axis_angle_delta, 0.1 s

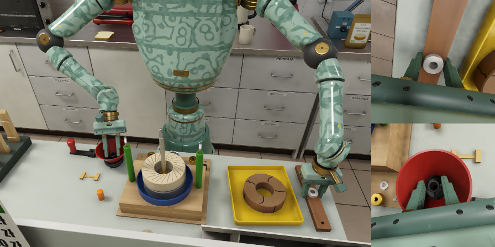R 377 -227 49, 60 16 -79, 26 -97 0, 32. L 453 477 16, 1 -1 -100, 8 -100 1, 41. Base. Camera 1104 135 790, -78 -10 -62, -12 99 0

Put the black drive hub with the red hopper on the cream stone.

right position: 0.0 0.0 0.0
left position: 0.0 0.0 0.0; gripper: 0.1
base: 0.0 0.0 0.0
